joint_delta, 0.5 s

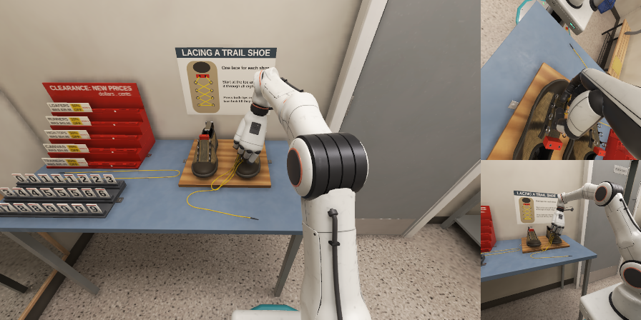R joints -7 29 66 -20 110 157, 685 127 99, 49 15 -86, -86 21 -46, 5, tips 25 48 154, 25 88 156, 9 62 104, -14 57 93, -30 56 83. Torso joints 309. Base. Camera 28 158 587, 78 1 -63, 2 -100 0

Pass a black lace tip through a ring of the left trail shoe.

R494497494495512502498t499500501i501498501m500500500r500500500l500499500
